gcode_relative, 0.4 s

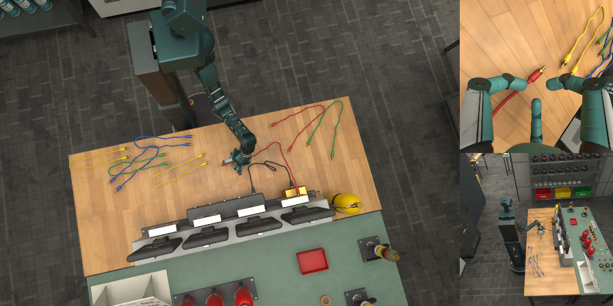R 115 -415 51, -60 -1 -80, -42 85 30, 36, tips 0 -26 136, 23 13 137, -22 13 136. Base. Camera 85 -564 1482, 3 14 -99, 98 -21 0

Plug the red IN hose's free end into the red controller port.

G91 G1 X-25.7 Y-0.3 Z-36.7 A-0.5 B-0.3 C-0.5 S35.2
